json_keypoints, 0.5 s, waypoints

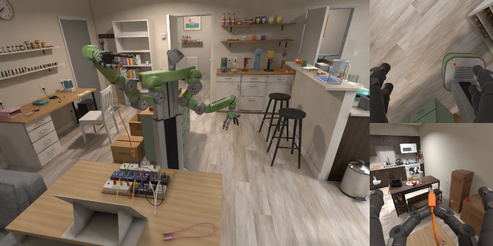R 444 -576 1629, 97 22 -14, 22 -98 0, 126, tips 18 -84 143, 18 82 143, -18 10 146, -18 -8 146. L 363 385 945, 0 0 -100, 0 -100 0, 126, tips 18 74 147, 18 -74 147, -18 -74 147, -18 74 147. Base. Camera 1483 -911 1775, -74 52 -43, 59 81 -4
{"right": {"points": [328.2, -602.5, 1646.6, 428.0, -505.1, 1629.6, 460.1, -647.6, 1629.3], "thumb": [18.2, -83.7, 142.7], "index": [18.4, 81.9, 143.0], "middle": [-18.4, 9.8, 145.9], "ring": [-18.4, -8.1, 145.6]}, "left": {"points": [363.1, 384.7, 1064.8, 362.9, 311.7, 944.8, 363.0, 457.8, 944.8], "thumb": [18.4, 74.0, 146.6], "index": [18.4, -74.1, 146.5], "middle": [-18.4, -74.1, 146.5], "ring": [-18.4, 74.1, 146.5]}, "base": [0.0, 0.0, 0.000]}

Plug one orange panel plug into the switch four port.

{"right": {"points": [328.0, -603.6, 1646.1, 427.9, -506.4, 1629.3, 459.9, -648.5, 1628.8], "index": [18.4, 82.1, 142.9], "middle": [-18.4, -6.3, 138.1], "ring": [-18.4, 6.9, 138.0]}, "left": {"points": [362.8, 384.0, 1065.2, 362.7, 311.0, 945.2, 362.8, 457.1, 945.2]}, "base": [-96.1, -129.9, 0.001]}
